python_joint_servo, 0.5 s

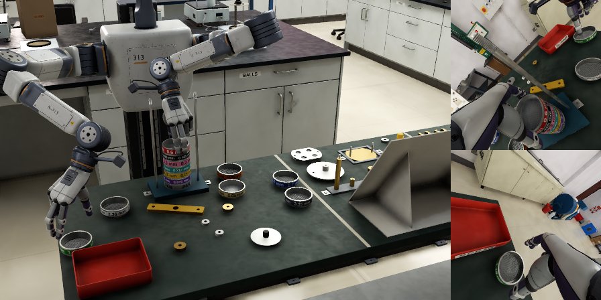R joints 106 41 -125 92 65 -77 106, 620 -322 80, -6 -6 -100, 64 -77 0, 96, tips 15 -9 124, 24 102 125, 6 103 125, -10 40 66, -21 39 59. L joints 113 14 -107 128 69 -87 115, 409 2 154, 0 9 -100, -100 -2 0, 94, tips 15 8 124, 23 -100 126, 6 -102 126, -10 -41 60, -22 -40 54. Torso joints 599. Base. Camera 1772 -300 800, -85 29 -43, 32 95 -1
right.servo_j([1.850, 0.707, -2.183, 1.602, 1.129, -1.349, 1.846])
right.gripper.move(0.096)
right.move_thumb(0.015, -0.009, 0.124)
right.move_index(0.024, 0.102, 0.125)
right.move_middle(0.006, 0.103, 0.125)
right.move_ring(-0.010, 0.040, 0.066)
right.move_little(-0.021, 0.039, 0.059)
left.servo_j([1.973, 0.243, -1.864, 2.233, 1.203, -1.519, 2.007])
left.gripper.move(0.094)
left.move_thumb(0.015, 0.008, 0.124)
left.move_index(0.023, -0.100, 0.126)
left.move_middle(0.006, -0.102, 0.126)
left.move_ring(-0.010, -0.041, 0.060)
left.move_little(-0.022, -0.040, 0.054)
torso.move(0.599)
base.move(0.000, 0.000, 0.000)

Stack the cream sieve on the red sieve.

right.servo_j([1.850, 0.708, -2.183, 1.603, 1.129, -1.350, 1.847])
left.servo_j([2.015, 0.264, -1.808, 2.228, 1.273, -1.538, 1.962])
left.gripper.move(0.095)
left.move_thumb(0.016, 0.008, 0.125)
left.move_index(0.023, -0.101, 0.126)
left.move_ring(-0.010, -0.041, 0.064)
left.move_little(-0.022, -0.040, 0.057)
